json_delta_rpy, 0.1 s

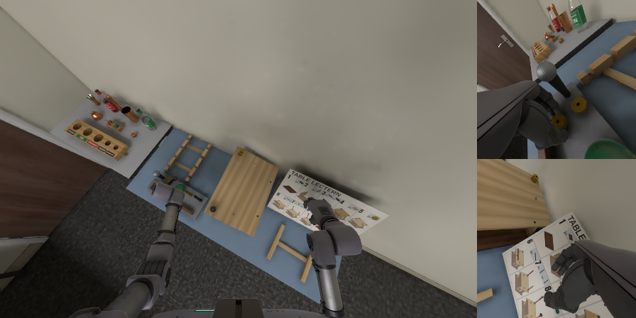R 272 -305 214, -6 -12 -99, 99 8 -7, 40, tips 15 19 124, 23 74 125, 5 74 125, -11 40 66, -27 38 59. L 424 422 35, 0 -1 -100, -48 -88 0, 26, tips 15 -25 125, 22 -66 125, 5 -66 125, -11 -40 66, -27 -37 60. Base. Head 0 67. Camera 218 0 935, 39 0 -92, 0 -100 0

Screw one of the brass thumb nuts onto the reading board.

{"right": {"grip": 0.42}, "left": {"grip": 0.11, "thumb": {"thumb_x": -0.1, "thumb_y": -1.2, "thumb_z": 0.1}, "index": {"index_x": -0.1, "index_y": 2.6, "index_z": 0.1}, "middle": {"middle_x": 0.0, "middle_y": -4.2, "middle_z": 0.1}}}
